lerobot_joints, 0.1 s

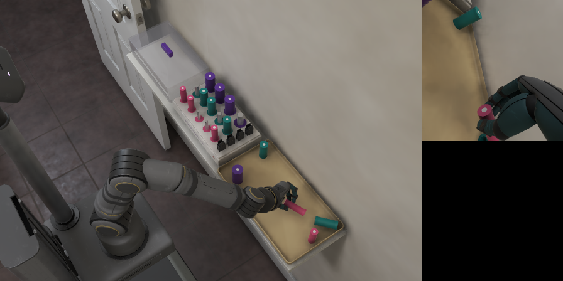R joints 42 14 5 111 65 29 -120, 494 -225 71, 26 -30 -92, 90 41 12, 16, tips 12 24 105, 18 52 105, 3 53 105. Torso joints 478. Base. Camera 12 -651 1347, 28 48 -83, 83 -56 -4
{"j1.pos": 42.2, "j2.pos": 13.9, "j3.pos": 5.5, "j4.pos": 111.1, "j5.pos": 65.0, "j6.pos": 29.2, "j7.pos": -119.9, "grip.pos": 19, "thumb_x.pos": 12.5, "thumb_y.pos": 23.9, "thumb_z.pos": 104.5, "index_x.pos": 17.9, "index_y.pos": 51.7, "index_z.pos": 105.5, "middle_x.pos": 3.1, "middle_y.pos": 52.5, "middle_z.pos": 105.1, "t1.pos": 478.1, "forward.pos": 0.0, "left.pos": 0.0, "turn_left.pos": 0.0}

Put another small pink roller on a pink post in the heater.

{"j1.pos": 37.4, "j2.pos": 6.3, "j3.pos": 3.1, "j4.pos": 109.0, "j5.pos": 51.6, "j6.pos": 37.2, "j7.pos": -89.7, "grip.pos": 1, "thumb_x.pos": 13.9, "thumb_y.pos": 34.9, "thumb_z.pos": 101.4, "index_x.pos": 17.5, "index_y.pos": 43.3, "index_z.pos": 102.9, "middle_x.pos": 3.2, "middle_y.pos": 49.5, "middle_z.pos": 104.1, "t1.pos": 478.1, "forward.pos": 0.1, "left.pos": 0.1, "turn_left.pos": 0.0}
